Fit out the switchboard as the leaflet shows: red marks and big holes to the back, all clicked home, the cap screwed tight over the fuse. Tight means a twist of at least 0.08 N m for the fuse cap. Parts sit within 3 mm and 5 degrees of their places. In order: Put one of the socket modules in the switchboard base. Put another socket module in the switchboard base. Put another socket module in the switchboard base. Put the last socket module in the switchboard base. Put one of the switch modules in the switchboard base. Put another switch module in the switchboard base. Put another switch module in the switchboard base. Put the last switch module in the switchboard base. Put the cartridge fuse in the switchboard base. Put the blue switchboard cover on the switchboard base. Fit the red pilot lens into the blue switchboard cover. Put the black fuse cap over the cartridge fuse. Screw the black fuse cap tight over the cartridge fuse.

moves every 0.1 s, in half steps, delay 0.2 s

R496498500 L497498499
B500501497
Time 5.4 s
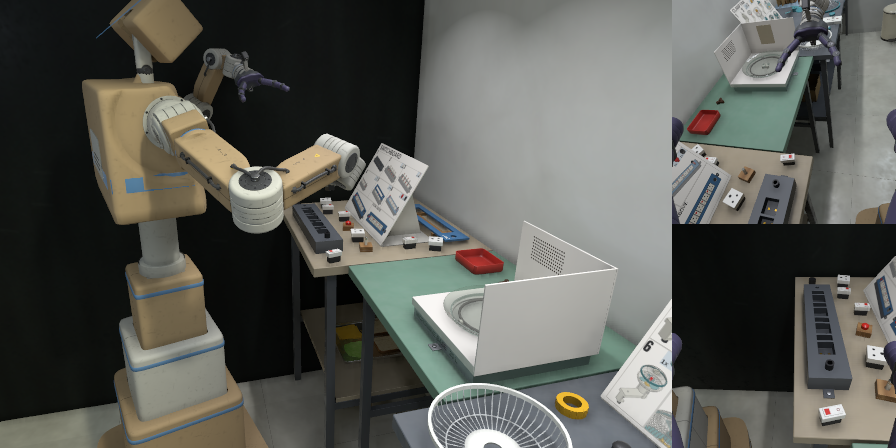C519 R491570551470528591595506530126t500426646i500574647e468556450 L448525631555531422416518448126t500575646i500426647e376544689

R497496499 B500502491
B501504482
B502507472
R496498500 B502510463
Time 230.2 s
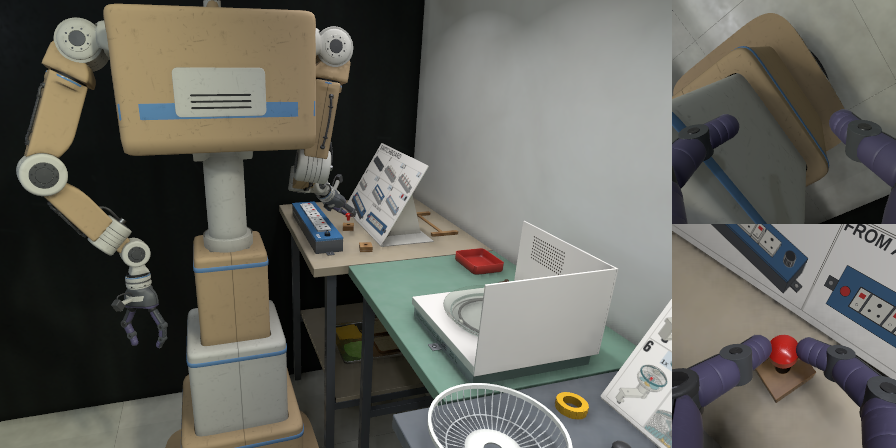C519 R515629652548563561579500438015t500484646i500515646e488565559 L383671513507598484405511528058t500538646i500463647e343559505

R498490501500496500500
R492476507500490500500e518502487
R479462520500480500500
R464452533502472499500
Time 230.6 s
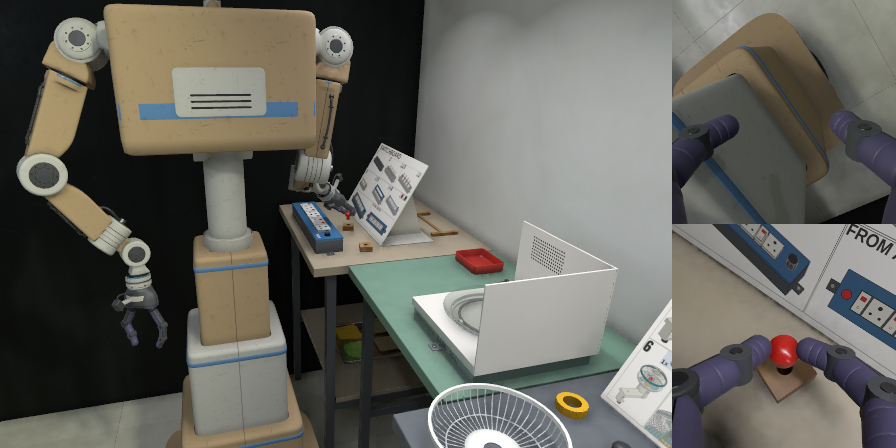C519 R514627653547563562580500440015t500484646i500515646e488565558 L383671513507598484405511528058t500538646i500463647e343559505

R446452549502468499500
R435462558500468500500
R426472568500470500500
R425482569500472500500
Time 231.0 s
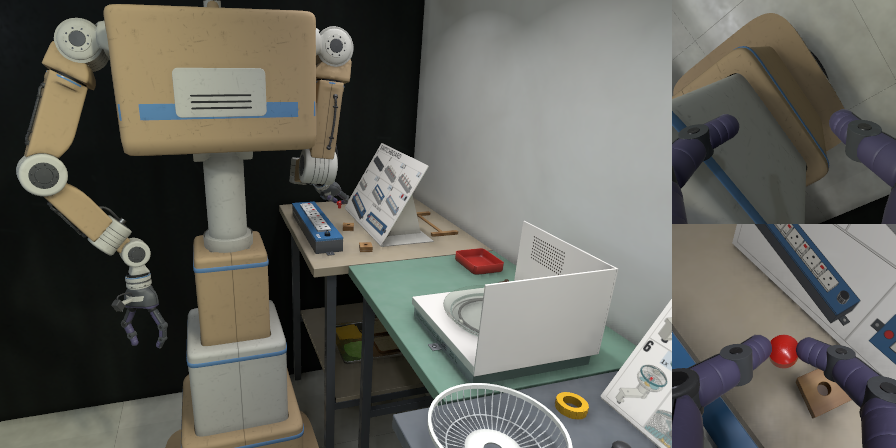C519 R505619661534563570590500457015t500484646i500516646e492565557 L383671513507598484405511528058t500538646i500463647e343559504

R421490571501472502500
R426498568501472502500
R431506563501468502500
R436512560500466500500
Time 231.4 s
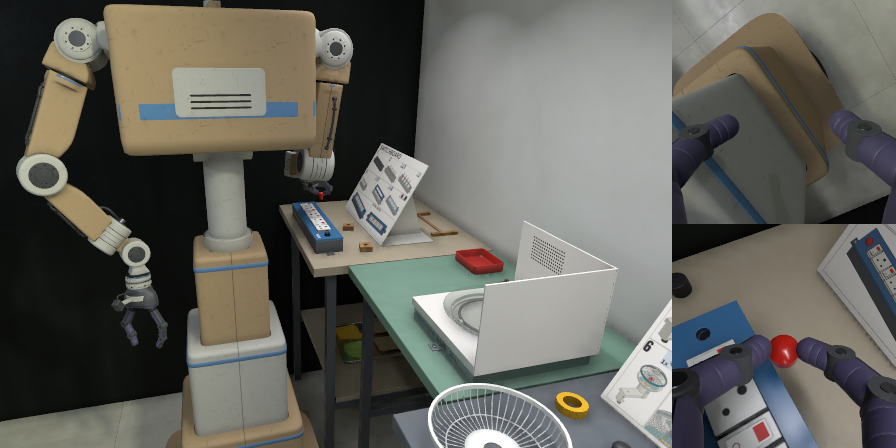C519 R488616676519563576597500475015t500484646i500516646e490565567 L383671513507598484405511528058t500538646i500463647e343559504

R454522544500468500500
R470528528499474503500
R487524510499484503500
R497518502499492503500e516498511
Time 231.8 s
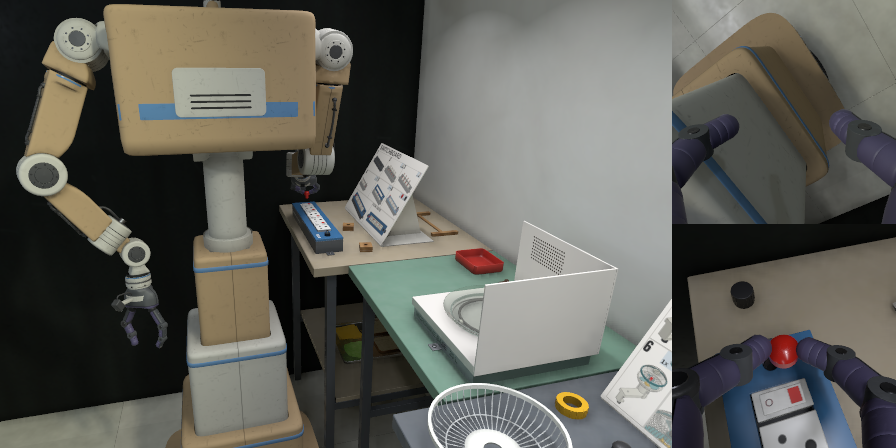C519 R476620687503563578600499497015t500484646i500516646e490564578 L383671513507598484405511528058t500538646i500463647e343559504

R499508498
R502502499500498500500
hold
hold
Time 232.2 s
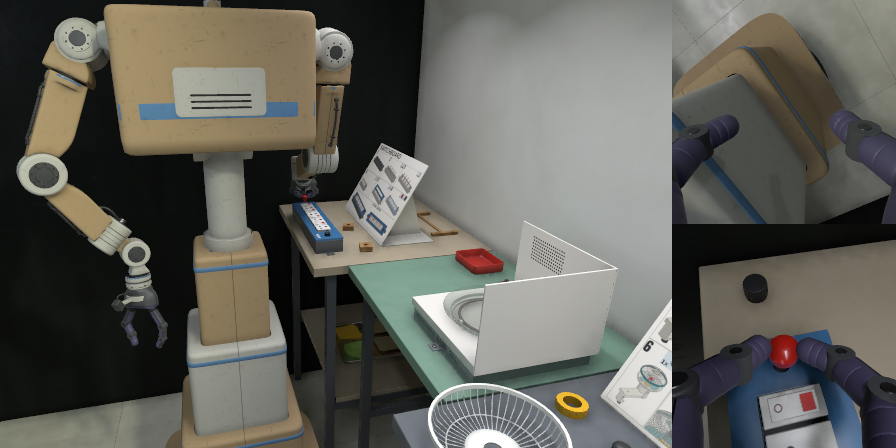C519 R474623688498563578600500503015t500484646i500516646e492564581 L383671513507598484405511528058t500538646i500463647e343559504

hold
hold
R502498496
hold
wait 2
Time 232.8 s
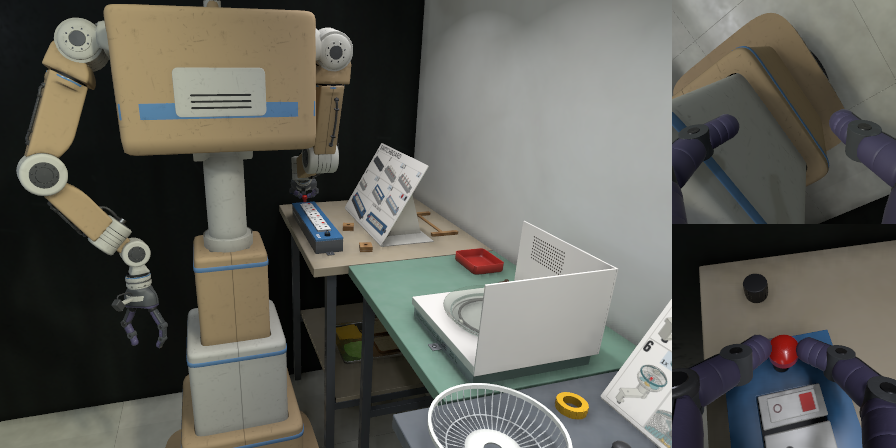C519 R474623688497563578600500503015t500484646i500516646e493564581 L383671513507598484405511528058t500538646i500463647e343559505

R502502499
R500506500
R500508500
R501506497
R501506497
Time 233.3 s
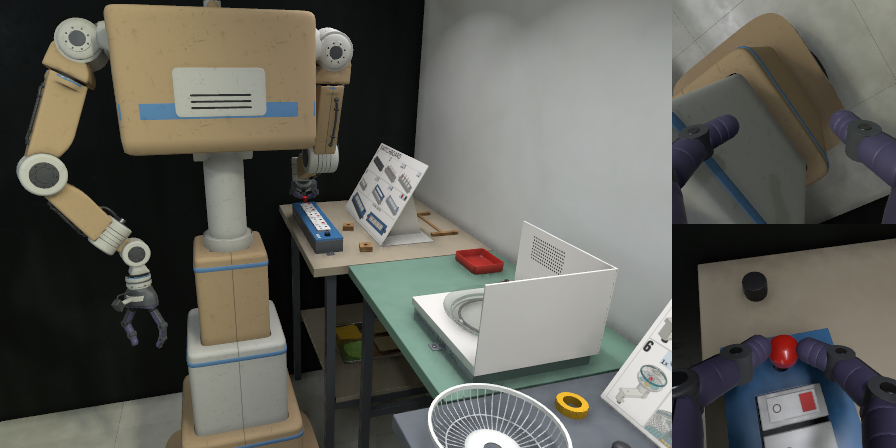C519 R474625688497563578600500503015t500484646i500516646e493564582 L383671513507598484405511528058t500538646i500463647e343559505

R501508497
R502510499
R502508499t500507497i500491497
R502504496t500505498i500495499
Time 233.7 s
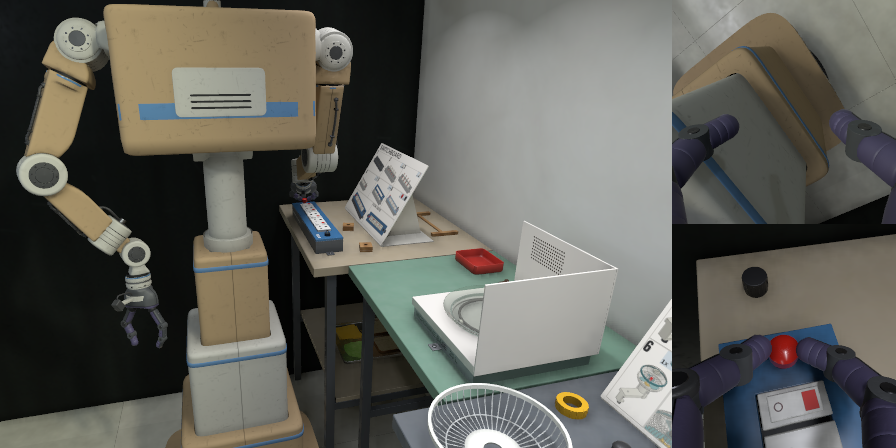C519 R474626688497563578600500503015t500484646i500515646e492563583 L383671513507598484405511528058t500538646i500463647e343559504

R502502496t500504498i500496499
R501502497t500504499
R502500499
Ri500494498
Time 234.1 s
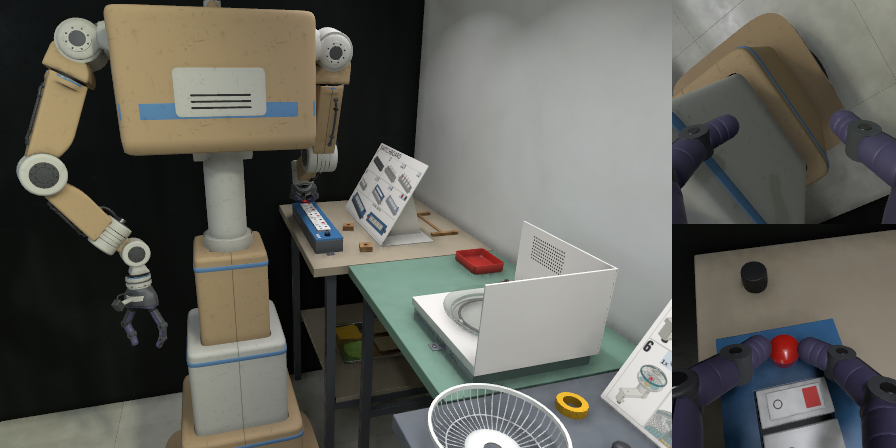C519 R474628688497563578600500503016t500484646i500516647e492563583 L383671513507598484405511528058t500538646i500463647e343559505

hold
Rt500503499i500496499
Rt500501500i500499500
Rt500499500i500501500
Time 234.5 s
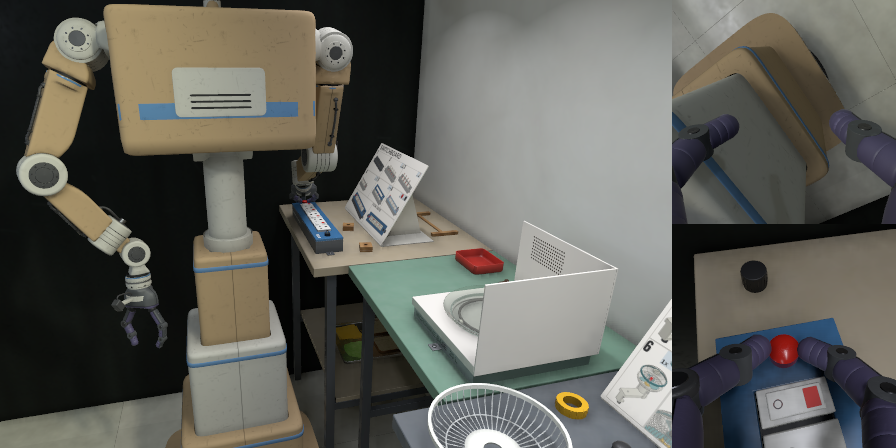C519 R474628688497563578600500503017t500483646i500516647e492563583 L383671513507598484405511528058t500538646i500463647e343559505

Rt500497500i500503500
Rt500496500i500504500
hold
Ri500502500
